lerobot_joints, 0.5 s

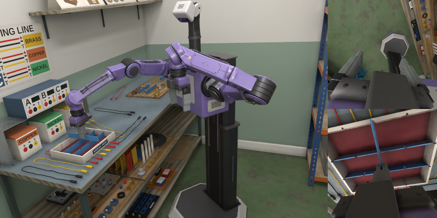R joints 110 -12 -11 44 39 -81 75, 665 -175 70, -1 1 -100, -78 -62 0, 2. L joints 152 77 66 130 0 -142 111, 318 281 302, 0 0 -100, 0 -100 0, 94. Torso joints 712. Base. Camera 840 1213 714, -40 -84 -37, -88 46 -8
{"right_j1.pos": 110.3, "right_j2.pos": -11.7, "right_j3.pos": -10.8, "right_j4.pos": 43.6, "right_j5.pos": 39.1, "right_j6.pos": -80.7, "right_j7.pos": 75.4, "right_grip.pos": 2, "left_j1.pos": 152.0, "left_j2.pos": 77.2, "left_j3.pos": 66.4, "left_j4.pos": 129.6, "left_j5.pos": -0.4, "left_j6.pos": -141.6, "left_j7.pos": 110.9, "left_grip.pos": 100, "t1.pos": 711.8, "forward.pos": 0.0, "left.pos": 0.0, "turn_left.pos": 0.0}

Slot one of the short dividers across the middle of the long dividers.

{"right_j1.pos": 108.6, "right_j2.pos": -11.3, "right_j3.pos": -10.8, "right_j4.pos": 42.3, "right_j5.pos": 39.0, "right_j6.pos": -80.5, "right_j7.pos": 75.3, "right_grip.pos": 1, "left_j1.pos": 152.0, "left_j2.pos": 77.2, "left_j3.pos": 66.4, "left_j4.pos": 129.6, "left_j5.pos": -0.4, "left_j6.pos": -141.6, "left_j7.pos": 110.9, "left_grip.pos": 100, "t1.pos": 711.9, "forward.pos": 0.0, "left.pos": 0.0, "turn_left.pos": 0.0}
